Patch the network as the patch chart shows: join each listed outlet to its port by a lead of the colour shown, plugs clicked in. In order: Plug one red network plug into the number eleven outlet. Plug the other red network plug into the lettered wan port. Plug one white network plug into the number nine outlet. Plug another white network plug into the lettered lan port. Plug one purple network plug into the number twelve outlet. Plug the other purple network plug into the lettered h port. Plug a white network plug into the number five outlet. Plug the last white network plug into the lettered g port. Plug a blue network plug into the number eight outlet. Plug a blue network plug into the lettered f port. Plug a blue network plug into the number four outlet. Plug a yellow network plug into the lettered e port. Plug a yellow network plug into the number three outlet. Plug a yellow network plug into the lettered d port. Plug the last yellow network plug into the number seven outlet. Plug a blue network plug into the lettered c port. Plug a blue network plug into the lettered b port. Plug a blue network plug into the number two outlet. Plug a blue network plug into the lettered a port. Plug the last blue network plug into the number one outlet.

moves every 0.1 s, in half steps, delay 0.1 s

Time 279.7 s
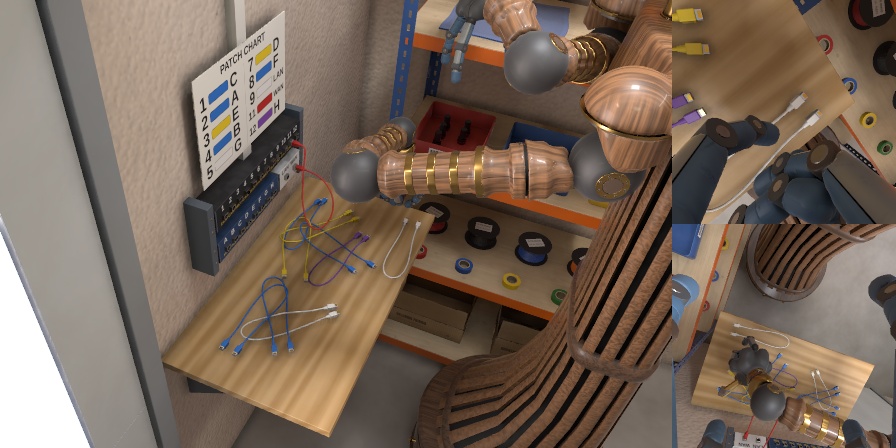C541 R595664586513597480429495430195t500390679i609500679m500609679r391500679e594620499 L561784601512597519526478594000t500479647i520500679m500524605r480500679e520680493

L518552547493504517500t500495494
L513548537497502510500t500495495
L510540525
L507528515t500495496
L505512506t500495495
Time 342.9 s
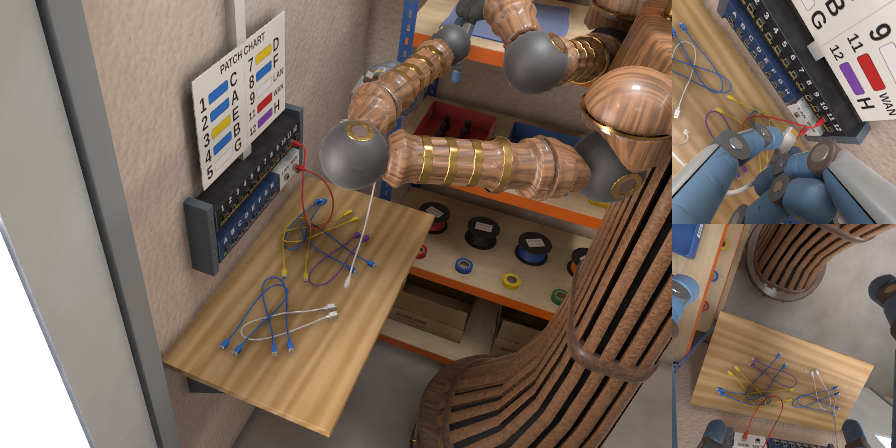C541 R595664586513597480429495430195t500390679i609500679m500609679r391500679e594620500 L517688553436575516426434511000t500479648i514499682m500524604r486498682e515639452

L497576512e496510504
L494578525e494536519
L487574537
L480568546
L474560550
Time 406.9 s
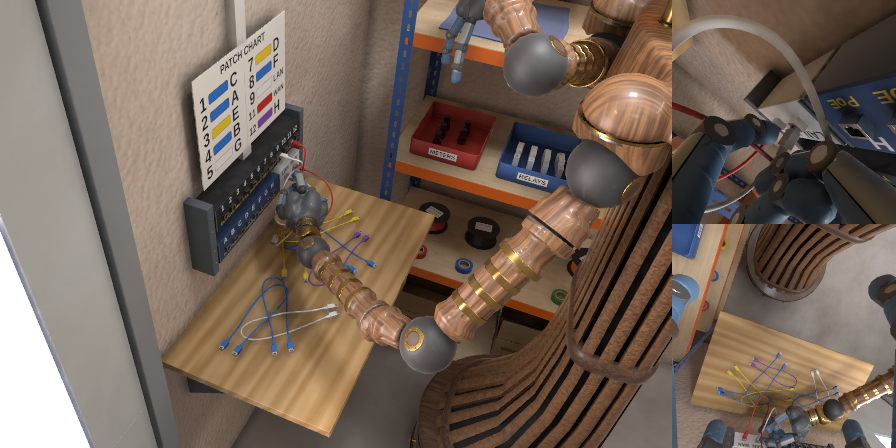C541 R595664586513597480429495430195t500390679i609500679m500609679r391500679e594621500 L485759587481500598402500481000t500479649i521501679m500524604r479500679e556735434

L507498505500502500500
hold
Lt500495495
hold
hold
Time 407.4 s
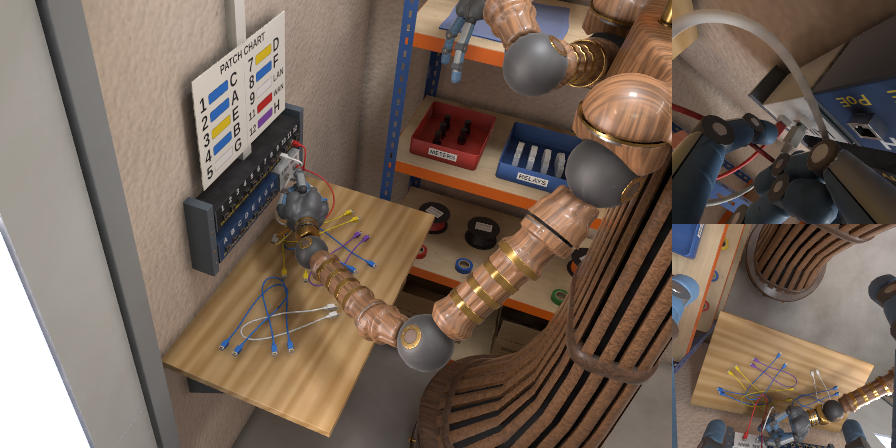C541 R595664586513597479429495430195t500390679i609500679m500609679r391500679e594621500 L486759587483500599401500483000t500479648i522500679m500524604r479500679e556735435

Lt500495492
hold
Lt500495492
L504496500
L506494499
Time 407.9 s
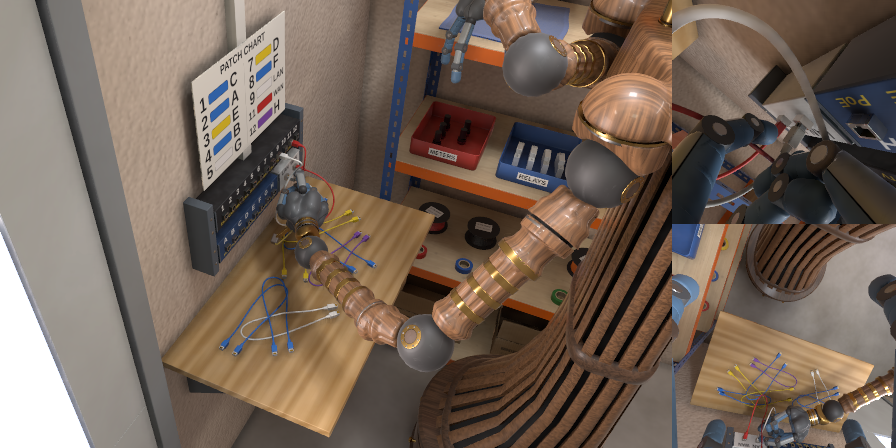C541 R595664586513597480429495430195t500390679i609500679m500609679r391500679e594621500 L486759587483500599401500483000t500478646i522500679m500524604r479500679e556735435

hold
L504496502t500495495
hold
L504498502t500495496
hold
Lt500496496
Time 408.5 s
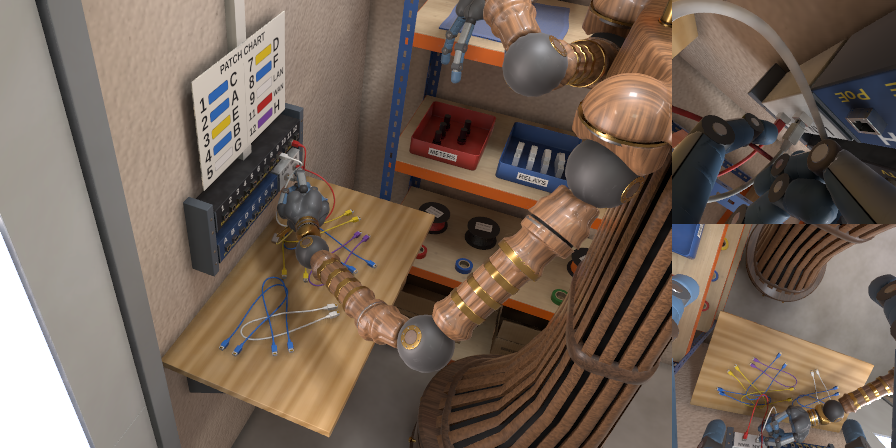C541 R595664586513597480429495430195t500390679i609500679m500609679r391500679e594621500 L486759587483500599401500483000t500479648i522500679m500524604r479500679e556735434

hold
Lt500495492
hold
Lt500495492i492500500r508500500
hold
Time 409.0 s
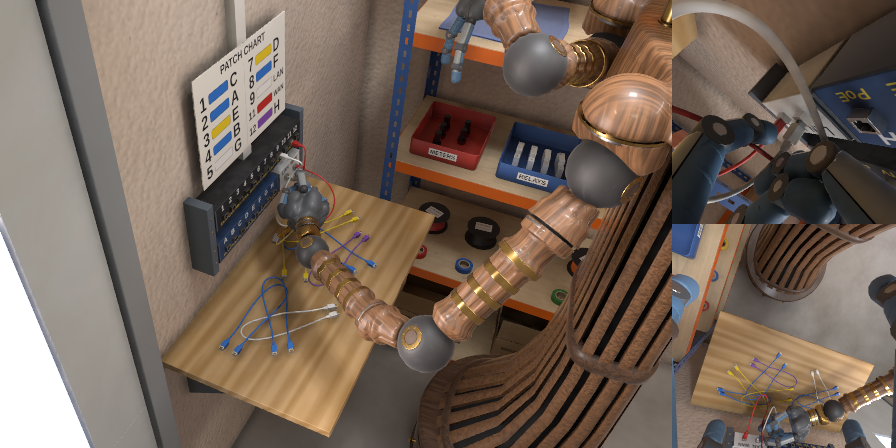C541 R595664586513597480429495430195t500390679i609500679m500609679r391500679e594621500 L486759587483500599401500483000t500479647i522500679m500524604r479500679e556735434

Lr508500499
Li489500497r512500496
Lt500495495i488500496r511500495
Lt500495496i488500495r511500495
Li485499492r514500492
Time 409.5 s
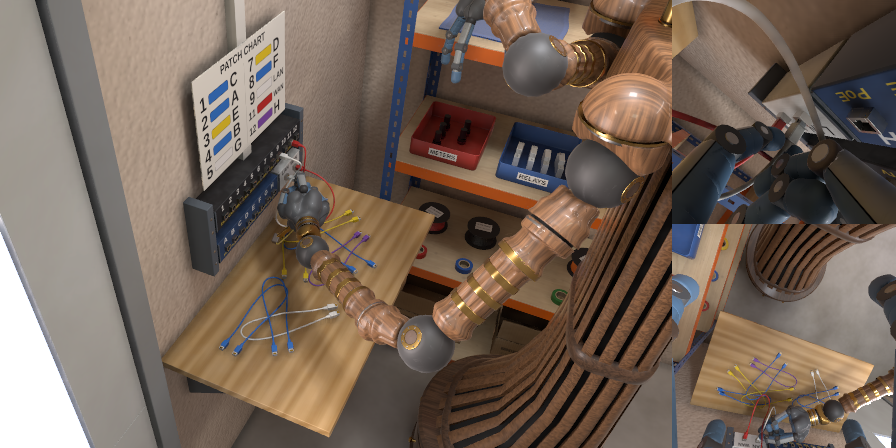C541 R595664586513597480429495430195t500390679i609500679m500609679r391500679e594621500 L486759587483500599401500483000t500479647i512500679m500524604r489500678e556735434

Lt500495495i484499490m500501507r516500490
Lt500495492
Li484499490
Lt500495492r516500490
hold
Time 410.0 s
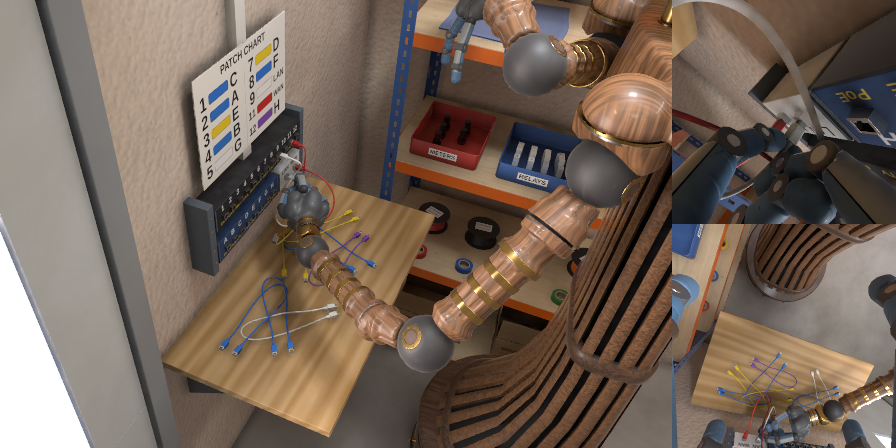C541 R595664586513597480429495430195t500390679i609500679m500609679r391500679e594621500 L486759587483500599401500483000t500479646i511500679m500524604r489500678e556735434

hold
L502498502
L498498502
L496498502
L492500503
L490500503
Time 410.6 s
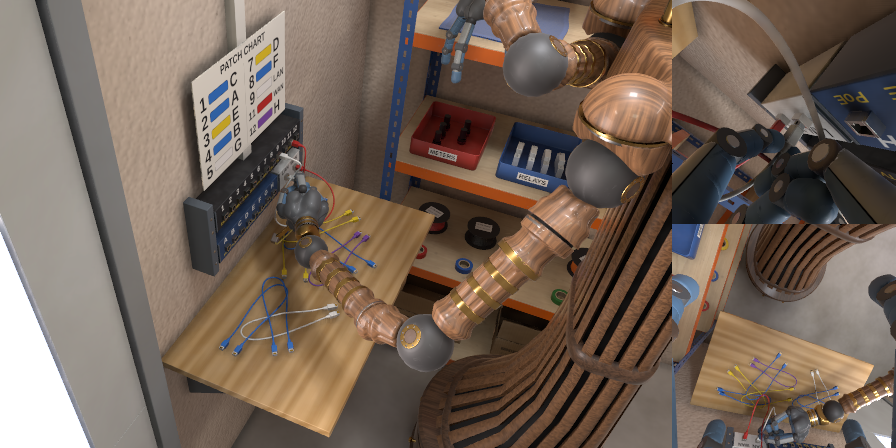C541 R595664586513597480429495430195t500390679i609500679m500609679r391500679e594621500 L486759587483500599401500483000t500479646i511498678m500525604r489498678e555735434

L488498503
L486498503
L484500503
L482500504
L482500506
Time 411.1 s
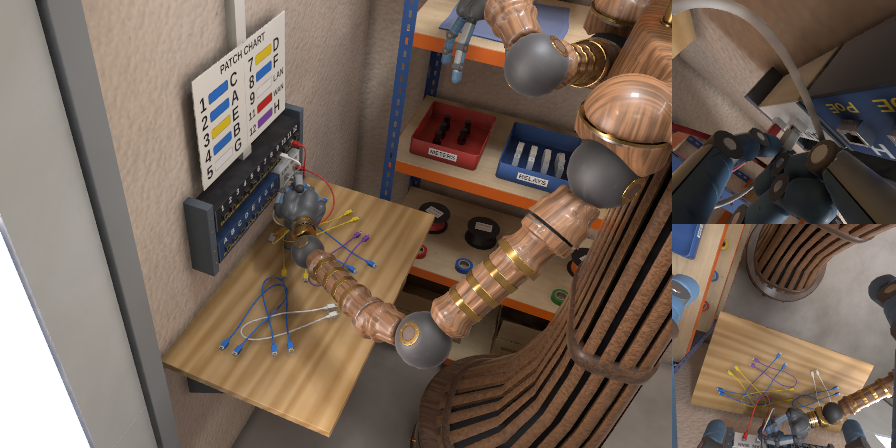C541 R595664586513597480429495430195t500390679i609500679m500609679r391500679e594621500 L484759587484500599401500484000t500479646i511493678m500524604r489494678e554734436

L484500505
L484498503
Lt500495495i491510495r509509495
L486498501t500495496i485512492r514512492
Li484512491r515512491
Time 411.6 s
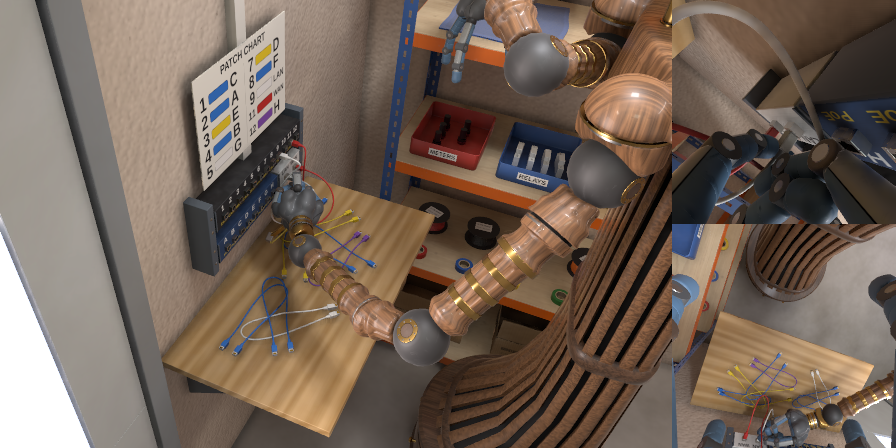C541 R595664586513597480429495430195t500390679i609500679m500609679r391500679e594621500 L483759588484500599401500484000t500479647i511491678m500524604r489492677e553734437

Lt500495492i484512490
Lr516512490
hold
L490500501
L496500498
L502500498
L506498497
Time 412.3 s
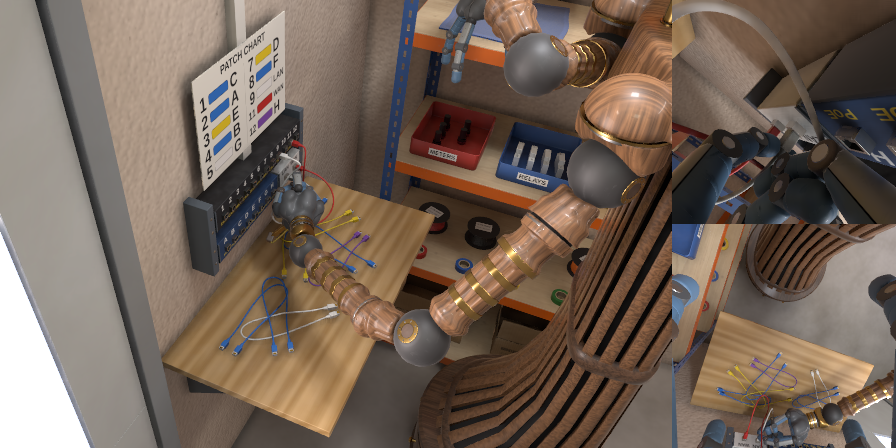C541 R595664586513597480429495430195t500390679i609500679m500609679r391500679e594621500 L483759588484500599401500484000t500479646i511494677m500525604r490495677e554734437

L508498497
L508498497
L506498497
hold
hold
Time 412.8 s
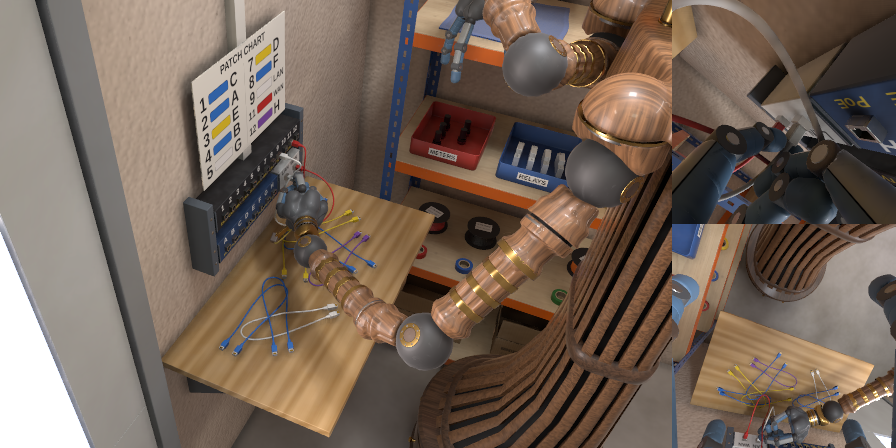C541 R594664586513597479429495430195t500390679i609500679m500609679r391500679e594621500 L485759588483500599401500483000t500479645i511501678m500524605r490502677e555735435

hold
Li508500501r492500501
hold
hold
Lt500495495i508499500r492499500
